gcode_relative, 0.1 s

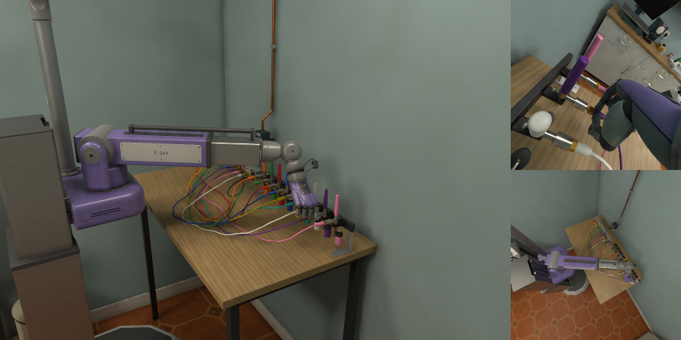R 583 -417 100, 5 12 -99, -14 -98 -12, 0, tips 16 38 104, 19 56 103, 7 33 70, -8 29 65, -17 31 57. Base. Camera -190 -1332 742, 49 79 -36, 85 -53 0

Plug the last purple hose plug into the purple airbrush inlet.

G4 P0
